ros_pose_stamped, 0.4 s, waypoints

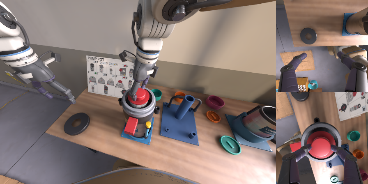R 354 0 327, 7 13 -99, 87 -50 0, 48, tips 0 -36 146, 0 29 146. L 317 293 329, 0 0 -100, -24 -97 0, 86, tips 0 52 146, 0 -51 147. Base. Camera 102 3 595, 68 0 -73, 1 -100 0
right_pose: {position: {x: 0.3540, y: -0.0005, z: 0.3269}, orientation: {x: -0.864, y: -0.499, z: -0.062, w: 0.037}}
right_gripper: {position: 0.0481}
right_thumb: {thumb_x: 0.0000, thumb_y: -0.0356, thumb_z: 0.1457}
right_index: {index_x: 0.0000, index_y: 0.0291, index_z: 0.1461}
left_pose: {position: {x: 0.3173, y: 0.2931, z: 0.3288}, orientation: {x: 0.993, y: -0.119, z: -0.002, w: 0.002}}
left_gripper: {position: 0.0864}
left_thumb: {thumb_x: 0.0000, thumb_y: 0.0519, thumb_z: 0.1460}
left_index: {index_x: 0.0000, index_y: -0.0512, index_z: 0.1467}
base: {forward: 0.0000, left: 0.0000, turn_left: 0.000}

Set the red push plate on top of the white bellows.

right_pose: {position: {x: 0.3538, y: -0.0022, z: 0.3272}, orientation: {x: -0.864, y: -0.498, z: -0.062, w: 0.037}}
right_gripper: {position: 0.0334}
right_thumb: {thumb_x: 0.0000, thumb_y: -0.0212, thumb_z: 0.1428}
right_index: {index_x: 0.0000, index_y: 0.0096, index_z: 0.1403}
left_pose: {position: {x: 0.3173, y: 0.2928, z: 0.3289}, orientation: {x: 0.993, y: -0.119, z: -0.002, w: 0.002}}
left_gripper: {position: 0.0863}
left_thumb: {thumb_x: 0.0000, thumb_y: 0.0518, thumb_z: 0.1461}
left_index: {index_x: 0.0000, index_y: -0.0514, index_z: 0.1465}
base: {forward: 0.0001, left: 0.0001, turn_left: 0.000}
